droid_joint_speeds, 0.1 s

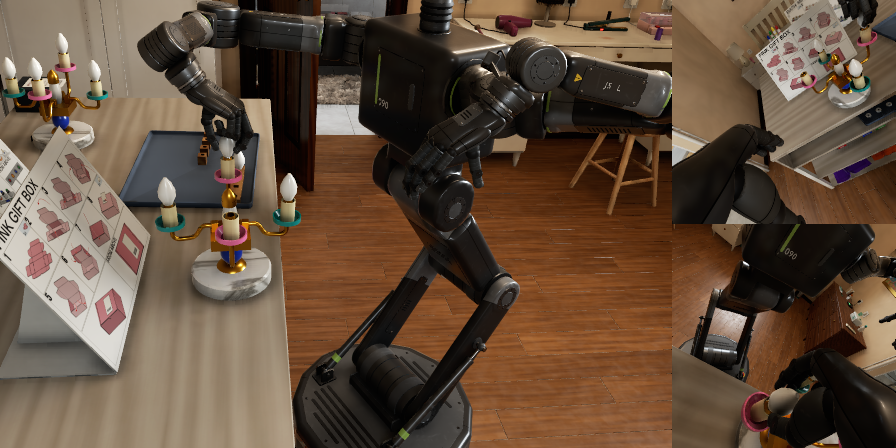R joints 96 31 -87 82 132 -97 -92, 412 -100 1102, 1 3 -100, -84 54 1, 26, tips 15 26 124, 24 67 125, 6 68 125, -10 41 65, -22 39 58. L joints 69 120 -39 140 117 -65 9, 237 342 1183, 0 0 -100, -94 34 -1, 96, tips 15 12 123, 21 -106 124, 4 -106 125, -13 -107 122, -28 -104 102. Torso joints 354. Base. Camera 888 991 1652, -48 -70 -52, -84 54 5

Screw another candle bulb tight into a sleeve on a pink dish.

[0.01, 0.08, 0.01, 0.10, 0.00, 0.16, 0.23, 0.89, 0.000, 0.000, 0.000, 0.000, 0.000, 0.000, 0.000, 0.000, 0.000, 0.000, 0.000, 0.000, 0.000, 0.000, 0.000, 0.00, 0.00, 0.00, 0.00, 0.00, 0.00, 0.00, 0.00, 0.000, 0.000, 0.000, 0.000, 0.000, 0.000, 0.000, 0.000, 0.000, 0.000, 0.000, 0.000, 0.000, 0.000, 0.000, 0.000, 0.000, 0.000, 0.00]
